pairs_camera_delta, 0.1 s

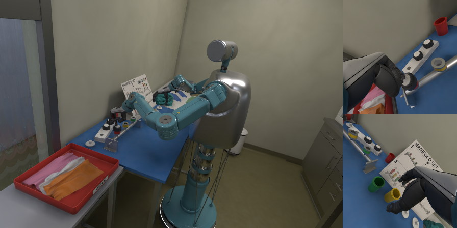R -86 -89 1498, -23 88 42, -96 -27 4, 75, tips 15 2 124, 21 92 125, 4 92 125. L -319 59 1155, -21 88 42, 95 29 -13, 0, tips 21 -44 80, 17 -48 125, 6 -44 75. Base. Camera 724, 17 -89 -41

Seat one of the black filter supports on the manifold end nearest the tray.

R: position x=-2 y=+0 z=+0 rotation rx=+0.0 ry=+0.0 rz=-0.1 thumb thumb_x=+0 thumb_y=+0 thumb_z=+0 index index_x=+0 index_y=+0 index_z=+0 middle middle_x=+0 middle_y=+0 middle_z=+0 | L: position x=+0 y=+3 z=+1 rotation rx=-0.7 ry=+0.3 rz=-0.9 thumb thumb_x=+0 thumb_y=+0 thumb_z=+0 index index_x=-3 index_y=-18 index_z=+3 middle middle_x=+0 middle_y=+0 middle_z=+0 | base forward=+0 left=+0 turn_left=+0.0
